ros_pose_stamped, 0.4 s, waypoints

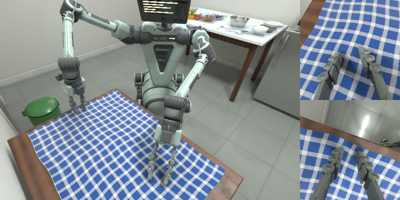R 549 -416 782, -8 -10 -99, -79 62 0, 31. L 877 -48 783, 64 -21 -74, -32 -95 0, 40. Camera 1164 -86 1339, -77 1 -63, -1 100 2
right_pose: {position: {x: 0.5492, y: -0.4158, z: 0.7820}, orientation: {x: 0.437, y: -0.897, z: 0.029, w: 0.060}}
right_gripper: {position: 0.0307}
left_pose: {position: {x: 0.8767, y: -0.0484, z: 0.7831}, orientation: {x: 0.920, y: -0.150, z: 0.358, w: 0.058}}
left_gripper: {position: 0.0398}

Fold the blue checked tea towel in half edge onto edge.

right_pose: {position: {x: 0.5493, y: -0.4178, z: 0.7740}, orientation: {x: 0.442, y: -0.895, z: 0.033, w: 0.060}}
right_gripper: {position: 0.0206}
left_pose: {position: {x: 0.8766, y: -0.0484, z: 0.7771}, orientation: {x: 0.922, y: -0.150, z: 0.353, w: 0.056}}
